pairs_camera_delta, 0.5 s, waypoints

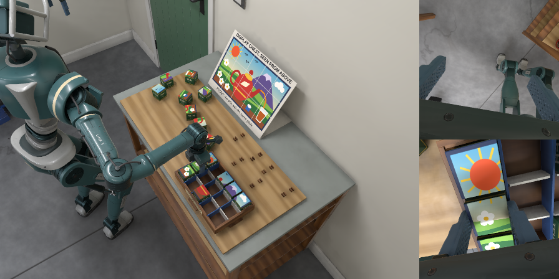R -46 102 1337, 0 59 81, 55 67 -49, 47. L -707 -616 1571, 0 59 81, 81 47 -35, 110. Base. Camera 2011, 0 -59 -81

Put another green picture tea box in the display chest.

R: position x=+0 y=-1 z=-1 rotation rx=+0.0 ry=-0.1 rz=+0.0 grip=+19 | L: position x=+0 y=+0 z=+0 | base forward=+0 left=+0 turn_left=+0.0
